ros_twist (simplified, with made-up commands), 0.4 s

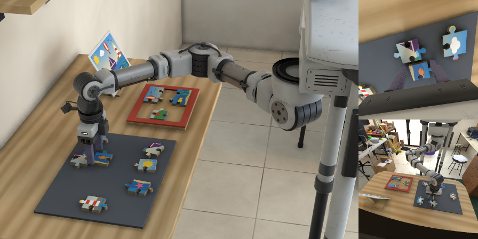R 799 -19 33, 1 1 -100, -6 -100 -1, 59. Base. Camera 312 1278 1030, 15 -83 -54, -99 -17 -2

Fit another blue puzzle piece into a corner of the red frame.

twist: {linear: {x: 0.000, y: -0.002, z: -0.011}, angular: {x: 0.00, y: 0.00, z: 0.00}}
gripper: {position: 0.059}
cmd_vel: {linear: {x: 0.000, y: 0.000}, angular: {z: 0.000}}
